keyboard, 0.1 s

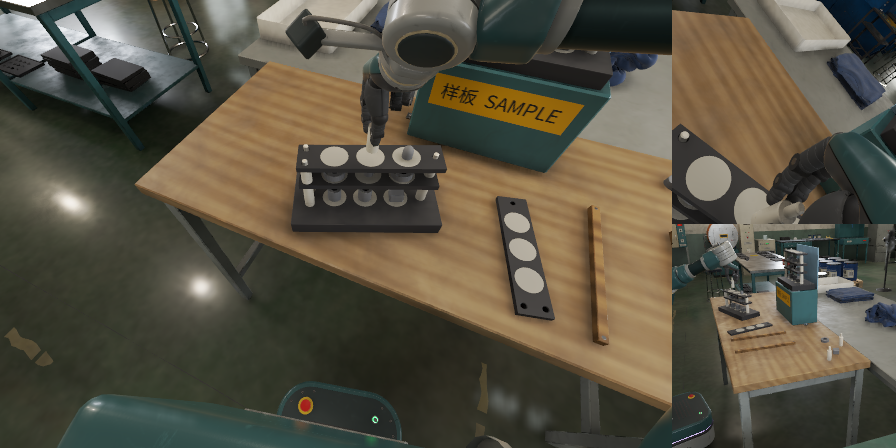R 58 286 358, 1 100 -2, -4 2 100, 12, tips 15 32 124, 24 59 125, 6 59 125, -10 43 56, -22 42 50. Base. Camera 504, 0 84 55, 100 0 0

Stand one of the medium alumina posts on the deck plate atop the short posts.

> a22 r3 w9 x12
